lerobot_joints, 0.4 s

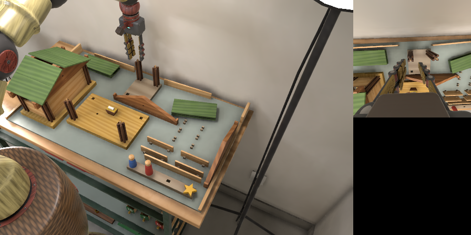R joints -20 49 18 58 -1 55 5, 745 264 183, 0 -1 -100, 27 -96 1, 38. Torso joints 376. Base. Camera 95 -572 1025, 47 43 -77, 68 -73 0
{"j1.pos": -20.5, "j2.pos": 48.6, "j3.pos": 17.9, "j4.pos": 57.9, "j5.pos": -0.8, "j6.pos": 55.4, "j7.pos": 5.0, "grip.pos": 29, "t1.pos": 376.4, "forward.pos": 0.0, "left.pos": 0.0, "turn_left.pos": 0.0}

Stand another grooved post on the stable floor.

{"j1.pos": -20.6, "j2.pos": 51.3, "j3.pos": 16.9, "j4.pos": 55.1, "j5.pos": -0.1, "j6.pos": 56.2, "j7.pos": 4.2, "grip.pos": 29, "t1.pos": 376.5, "forward.pos": 0.0, "left.pos": 0.0, "turn_left.pos": 0.0}
